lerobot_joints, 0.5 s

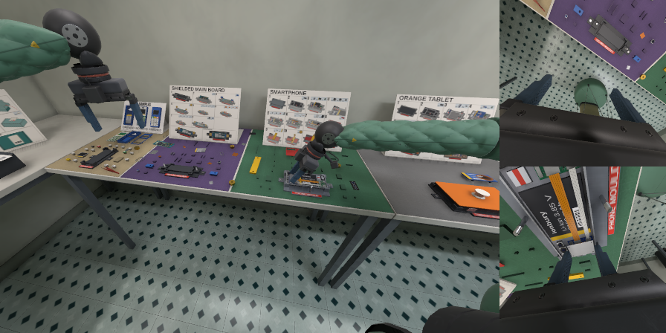R joints 111 71 -118 128 -83 57 -16, 615 -277 43, 14 38 -91, -94 35 0, 43. L joints 111 57 -89 113 -73 102 -122, 669 284 279, 0 0 -100, 0 -100 0, 110. Torso joints 536. Base. Camera 145 -16 486, 78 -14 -61, -17 -98 0
{"right_j1.pos": 111.4, "right_j2.pos": 70.7, "right_j3.pos": -117.6, "right_j4.pos": 128.4, "right_j5.pos": -82.7, "right_j6.pos": 56.6, "right_j7.pos": -16.4, "right_grip.pos": 40, "left_j1.pos": 110.7, "left_j2.pos": 57.3, "left_j3.pos": -89.4, "left_j4.pos": 113.4, "left_j5.pos": -72.6, "left_j6.pos": 101.8, "left_j7.pos": -122.0, "left_grip.pos": 100, "t1.pos": 535.9, "forward.pos": 0.0, "left.pos": 0.0, "turn_left.pos": 0.0}

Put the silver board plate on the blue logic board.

{"right_j1.pos": 111.4, "right_j2.pos": 70.5, "right_j3.pos": -117.5, "right_j4.pos": 128.3, "right_j5.pos": -82.8, "right_j6.pos": 56.5, "right_j7.pos": -16.2, "right_grip.pos": 37, "left_j1.pos": 110.7, "left_j2.pos": 57.3, "left_j3.pos": -89.4, "left_j4.pos": 113.4, "left_j5.pos": -72.6, "left_j6.pos": 101.8, "left_j7.pos": -122.0, "left_grip.pos": 100, "t1.pos": 535.9, "forward.pos": 0.0, "left.pos": 0.0, "turn_left.pos": 0.0}
